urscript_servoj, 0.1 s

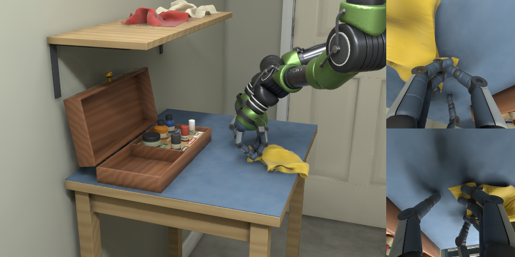R joints -16 -17 88 -13 -34 -145, 373 -125 19, -3 16 -99, -99 12 6, 35, tips 0 -28 146, 12 27 148, -12 20 146. L joints -51 -5 78 -39 -62 -83, 344 -29 19, 1 -15 -99, 90 44 -6, 0, tips 0 -1 142, 12 -4 144, -12 0 145. Torso joints 839. Base. Camera 92 1270 559, 30 -90 -33, -95 -31 0
servoj([-0.2867, -0.2893, 1.5272, -0.2259, -0.6016, -2.5260]) # right
rq_move(185) # right
set_thumb([0.000, -0.028, 0.146]) # right
set_index([0.012, 0.027, 0.148]) # right
set_middle([-0.012, 0.020, 0.146]) # right
servoj([-0.8954, -0.0944, 1.3530, -0.6890, -1.0848, -1.4551]) # left
rq_move(255) # left
set_thumb([0.000, -0.001, 0.142]) # left
set_index([0.012, -0.004, 0.144]) # left
set_middle([-0.012, 0.000, 0.145]) # left
set_torso([0.839])
set_base([0.000, 0.000, 0.0000])

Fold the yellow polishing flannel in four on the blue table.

servoj([-0.2639, -0.2995, 1.5586, -0.1907, -0.6215, -2.5676]) # right
rq_move(145) # right
set_thumb([0.000, -0.040, 0.147]) # right
set_index([0.012, 0.039, 0.149]) # right
set_middle([-0.012, 0.023, 0.146]) # right
servoj([-0.8950, -0.1042, 1.3823, -0.6833, -1.0995, -1.4690]) # left
rq_move(254) # left
set_thumb([0.000, -0.022, 0.129]) # left
set_index([0.012, 0.013, 0.136]) # left
set_middle([-0.012, 0.019, 0.134]) # left
set_base([0.000, 0.000, -0.0001])
